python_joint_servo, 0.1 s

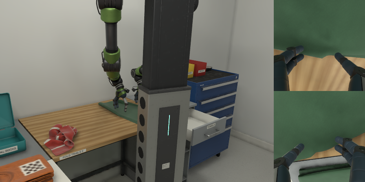R joints -8 20 48 -2 -107 -3, 480 -171 856, 2 1 -100, 98 18 2, 75, tips 0 -46 146, 12 46 147, -12 45 146. L joints -23 15 56 27 -100 41, 425 20 856, 1 0 -100, -94 -35 -1, 75, tips 0 47 146, 12 -46 147, -12 -46 147. Torso joints 842. Base. Camera -1166 666 1497, 86 -42 -28, -43 -90 3
right.servo_j([-0.132, 0.349, 0.839, -0.033, -1.862, -0.051])
right.gripper.move(0.075)
right.move_thumb(0.000, -0.046, 0.146)
right.move_index(0.012, 0.046, 0.147)
right.move_middle(-0.012, 0.045, 0.146)
left.servo_j([-0.408, 0.258, 0.972, 0.465, -1.739, 0.720])
left.gripper.move(0.075)
left.move_thumb(0.000, 0.047, 0.146)
left.move_index(0.012, -0.046, 0.147)
left.move_middle(-0.012, -0.046, 0.147)
torso.move(0.842)
base.move(0.000, 0.000, 0.000)

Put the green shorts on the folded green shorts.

right.servo_j([-0.130, 0.344, 0.826, -0.072, -1.859, -0.103])
right.move_index(0.012, 0.046, 0.146)
left.servo_j([-0.434, 0.313, 0.871, 0.418, -1.745, 0.631])
left.gripper.move(0.076)
